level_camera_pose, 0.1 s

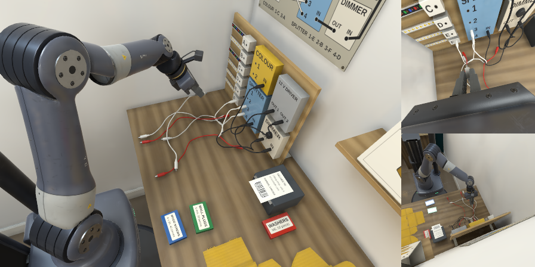R 8 520 640, 54 81 21, 37 -1 -93, 10. Base. Camera 719, 2 76 65, 100 -2 0
R502630410554581521537499407010 B500500500

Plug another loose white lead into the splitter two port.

R515634410557580522536500407000
